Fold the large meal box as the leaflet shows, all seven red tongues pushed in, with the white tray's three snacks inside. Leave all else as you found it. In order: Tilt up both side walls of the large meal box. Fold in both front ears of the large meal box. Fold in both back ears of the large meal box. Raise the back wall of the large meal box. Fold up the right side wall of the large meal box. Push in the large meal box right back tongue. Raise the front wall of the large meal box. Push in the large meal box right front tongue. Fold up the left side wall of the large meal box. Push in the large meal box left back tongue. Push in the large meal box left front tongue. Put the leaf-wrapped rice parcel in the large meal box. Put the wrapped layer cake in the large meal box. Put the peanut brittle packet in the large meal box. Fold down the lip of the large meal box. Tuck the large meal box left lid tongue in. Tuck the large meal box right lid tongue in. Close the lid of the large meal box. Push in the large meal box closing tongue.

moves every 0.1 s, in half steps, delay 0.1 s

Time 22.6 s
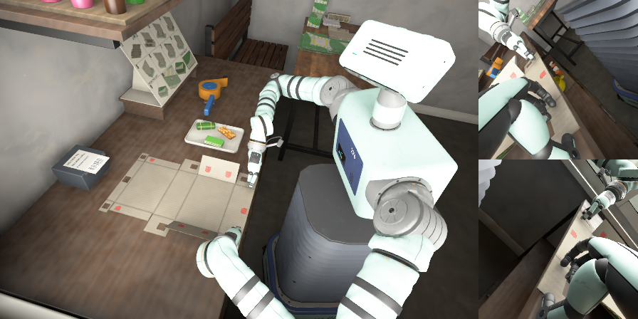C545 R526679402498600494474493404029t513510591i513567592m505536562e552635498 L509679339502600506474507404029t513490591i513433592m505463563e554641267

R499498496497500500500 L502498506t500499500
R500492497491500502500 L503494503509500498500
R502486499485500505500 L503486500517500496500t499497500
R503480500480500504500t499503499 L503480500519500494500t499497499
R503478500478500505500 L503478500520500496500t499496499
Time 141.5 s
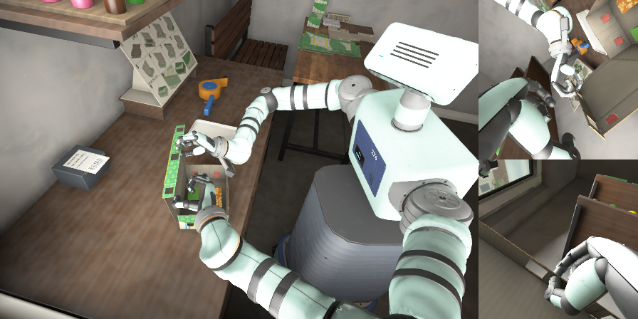C545 R465626384407522471478403499000t515532591i516542591m505538553e540633466 L476619346414519547455511412028t513489590i513433591m505464563e560592264

hold
hold
L501496504
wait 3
L486502512499500498500
L471508522500500497500
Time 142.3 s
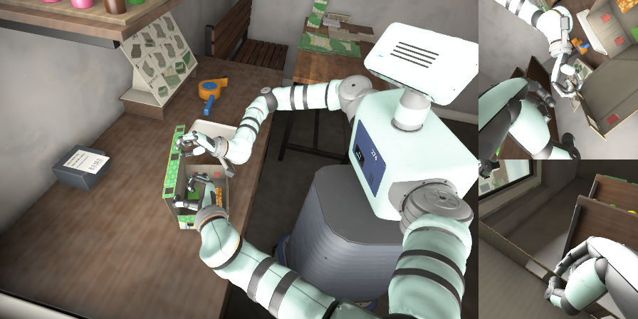C545 R465626384407522471478403499000t515532591i516542591m505538553e540633466 L475620348414520547455511412028t513489590i513433591m505464563e558592266

R501502502 L467510526500500497500
L471512525500500497500
L487524516
L504540507
L509546511
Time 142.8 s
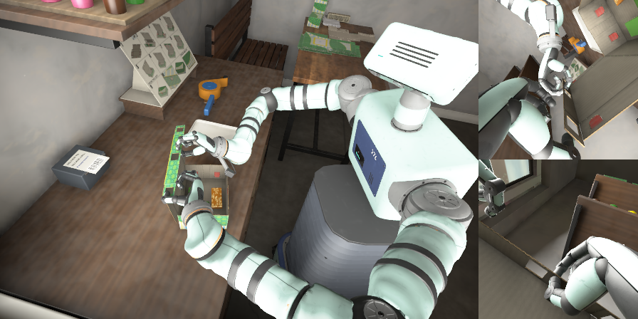C545 R465626384407522471478403499000t515532591i516542591m505538553e540633466 L469627352414521547455512412028t513489590i513433591m505464563e552597270

L508544525
L506536537
L505524549
L502504554
L499488554
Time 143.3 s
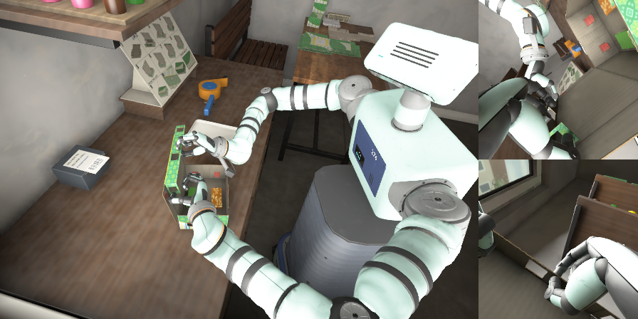C545 R465626384407522471478403499000t515532591i516542591m505538553e540633466 L470635363414521547455512412028t513489590i513433591m505464563e548605275

L495472546
L496466535
L499476520
L501492507
L506524495
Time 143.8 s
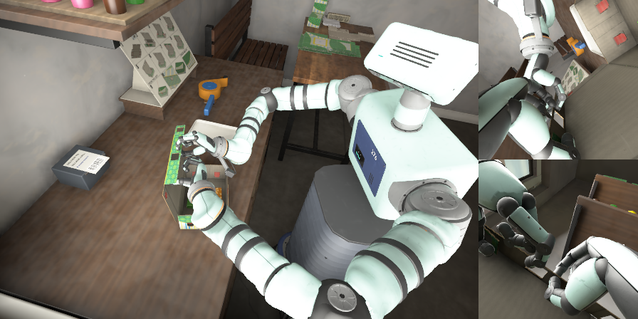C545 R466626384407522471478403499000t515532591i516542591m505538553e540633466 L469630371414521547455512412028t513489590i513433591m505464563e545603279

L513554484
L514560461497492500500
L512548437497484500500
L504526425494480500500
L490510427494478500500
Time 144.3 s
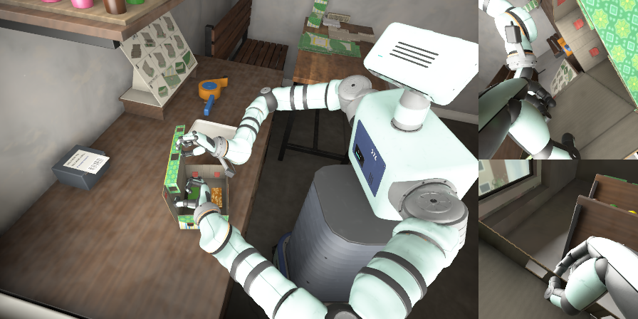C545 R465626384407522471478403499000t515532591i516542591m505538553e540633466 L471643357410522537464510407028t513489590i513433591m505464563e552613271

L472504455497484500500
L459504486497490500500
L472502501
hold
hold
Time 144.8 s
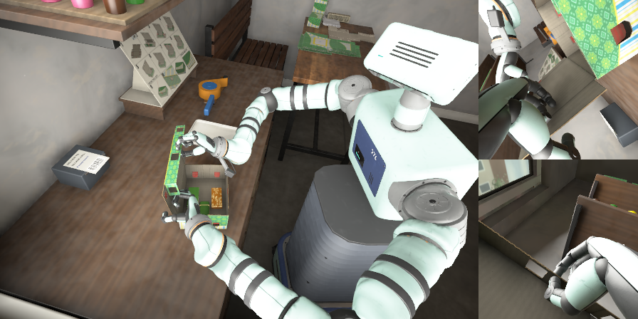C545 R465626384407522471478403499000t515532591i516542591m505538553e540633466 L464644351407523529472508404028t513489590i513433591m505464563e552613271

hold
hold
Rt503520484i504482486 L501498507
L502498514
L502498517499496498500
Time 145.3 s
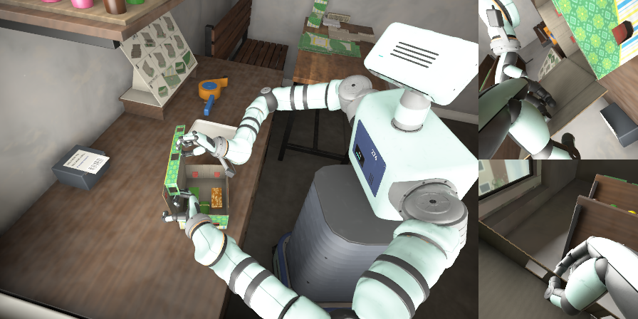C545 R466626384407522471478403499000t515532591i516542591m505538553e540633466 L464644353407523529472508404028t513489590i513433591m505464563e551614272

L503498516497488500500
L510498515494478500500
L513496512492470499500e515584508
L512496511490466501500e514600522
L512496511490464501500e510592536
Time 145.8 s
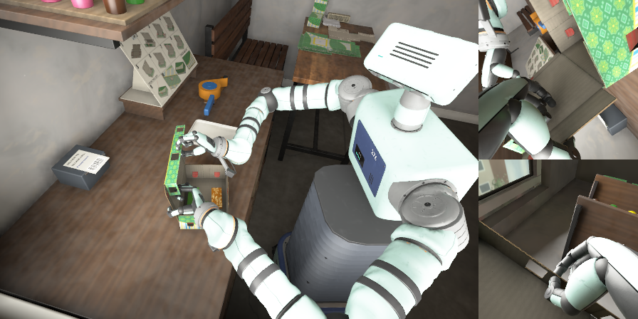C545 R466626384407522471478403499000t515532591i516542591m505538553e540634466 L466644355404525507493502400029t513489591i513433591m505464563e554630274

L510494515493466504500
L509494516494472505500
R501504502 L510496518498482507500
R500506500 L509492519501494510500t499499500
R500506500 L506474516500504513500
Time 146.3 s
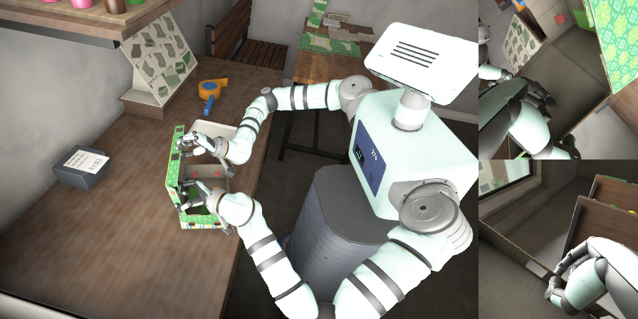C545 R465626384407521471478403499000t515532591i516542592m505538553e540634466 L468643358403521487513498401029t514490591i513433591m505464563e555644283

R502506499 L504456510500510513500
R503506500 L500446506500512513500t499499499
L498450504501514510500t499499499
R500506500 L494470505502518506500
L491488505503520503500
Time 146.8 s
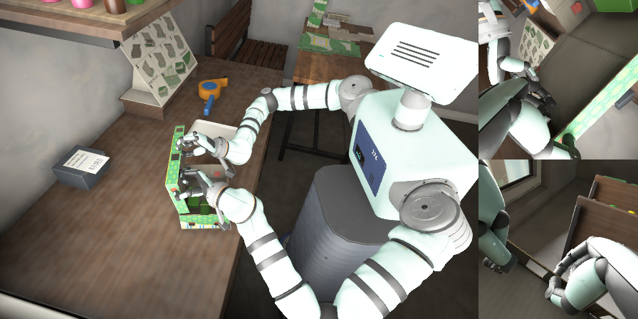C545 R466627384407521471478402499000t515533590i516543592m505538553e540634466 L467632360401511499501500400029t513489590i513433591m505464563e553637279

L494496505502514499500
L498498504
L500498503500500500500
hold
hold
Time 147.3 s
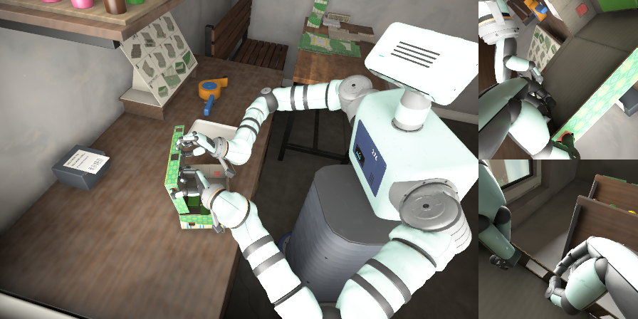C545 R465627384407521471478402499000t515533590i516543592m505538553e540634466 L466632361401511505495501400029t513489590i513433591m505464563e552634278

Rt502516489i503485489 L503498495499494498500i500503500
Rt501506497i501494497 L512498487499488498500i500505500
Rt500499500i500500501 L549500487499492511500t500501500i500505500
R503504500501500502500t500498500i500501500 L582502490498498525500i500505500
R514500501501500510500t500497500i500500499 L564498495494500524500t501498500i501502499
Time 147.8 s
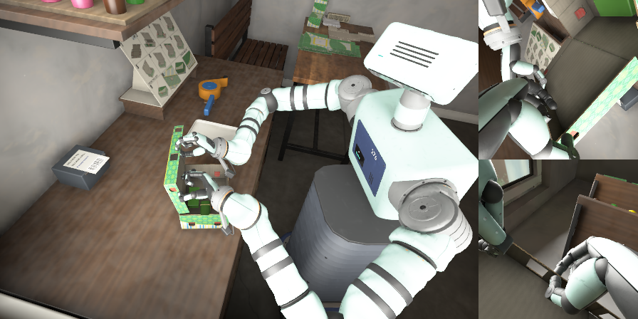C545 R466627384407521471478402499000t515533590i516546594m505538553e540634466 L476633358400503501499500400026t512489590i514438592m505464563e560643275

R524496503499500517500t500496500i500500499 L533496501490500516500t501489498i501508497m500500498
R527494503497500521500t500494500i499506499m500500501 L515496505489502512500t501495500i500502500m500499500
R530494504497500521500t500490501i499513498m500499505 L514496507485504510500t501497500
R542494512499500514500t499487501i498516499m500500505 L511496504478506511500t501499501m500500501
R554490520501498507500t498484500i498516499m500500505e513500531 L508496503471508512500t501498501
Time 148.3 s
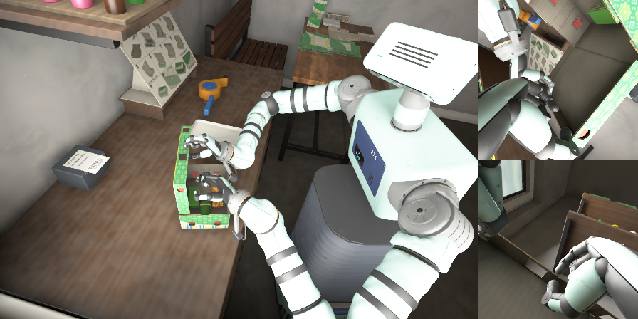C545 R473626385405506470494400500012t514522591i515557591m505537557e543639468 L481632358400491504497486401018t514482590i514441591m505463563e562642273

R542490522512496508500t498489500i498511500m500500505 L504496505468508512500t500495499i501506498m500500499
R523490520526494512500m500499504 L501496504467508510500t500499500i500500501m500500499
R511490519531494515500 L500498506467508510500i500499501
R508492522533492517500 L500496506467510510500m500500501
R507490520534492515500 L501496504467510510500
